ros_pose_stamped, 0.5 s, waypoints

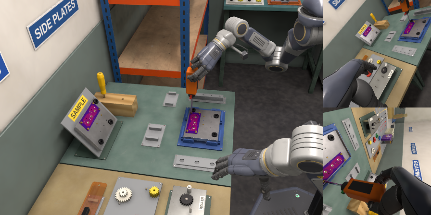R 466 -322 220, 64 -33 -69, 45 89 0, 36, tips 16 21 124, 24 72 125, 6 73 125, -11 43 56, -22 42 51. L 481 220 252, 0 0 -100, -62 78 0, 96, tips 15 12 123, 21 -106 124, 4 -106 125, -13 -107 122, -28 -104 102. Base. Camera 722 635 864, -10 -77 -63, -98 17 -6
right_pose: {position: {x: 0.4655, y: -0.3224, z: 0.2196}, orientation: {x: 0.212, y: 0.895, z: -0.092, w: 0.381}}
right_gripper: {position: 0.0362}
right_thumb: {thumb_x: 0.0160, thumb_y: 0.0212, thumb_z: 0.1243}
right_index: {index_x: 0.0239, index_y: 0.0721, index_z: 0.1250}
right_middle: {middle_x: 0.0061, middle_y: 0.0726, middle_z: 0.1253}
right_ring: {ring_x: -0.0105, ring_y: 0.0434, ring_z: 0.0555}
right_little: {little_x: -0.0222, little_y: 0.0420, little_z: 0.0509}
left_pose: {position: {x: 0.4808, y: 0.2203, z: 0.2522}, orientation: {x: 0.330, y: -0.944, z: 0.001, w: 0.000}}
left_gripper: {position: 0.0960}
left_thumb: {thumb_x: 0.0150, thumb_y: 0.0120, thumb_z: 0.1231}
left_index: {index_x: 0.0211, index_y: -0.1057, index_z: 0.1242}
left_middle: {middle_x: 0.0040, middle_y: -0.1062, middle_z: 0.1253}
left_ring: {ring_x: -0.0125, ring_y: -0.1069, ring_z: 0.1215}
left_little: {little_x: -0.0281, little_y: -0.1044, little_z: 0.1022}
base: {forward: 0.0000, left: 0.0000, turn_left: 0.000}

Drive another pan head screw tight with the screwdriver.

right_pose: {position: {x: 0.4652, y: -0.3231, z: 0.2194}, orientation: {x: 0.128, y: 0.911, z: -0.056, w: 0.387}}
right_gripper: {position: 0.0208}
right_thumb: {thumb_x: 0.0231, thumb_y: 0.0548, thumb_z: 0.1121}
right_index: {index_x: 0.0219, index_y: 0.0554, index_z: 0.1211}
right_middle: {middle_x: 0.0051, middle_y: 0.0577, middle_z: 0.1214}
right_ring: {ring_x: -0.0103, ring_y: 0.0431, ring_z: 0.0555}
right_little: {little_x: -0.0215, little_y: 0.0412, little_z: 0.0512}
left_pose: {position: {x: 0.4805, y: 0.2201, z: 0.2524}, orientation: {x: 0.330, y: -0.944, z: 0.001, w: 0.000}}
base: {forward: 0.0001, left: 0.0001, turn_left: 0.000}
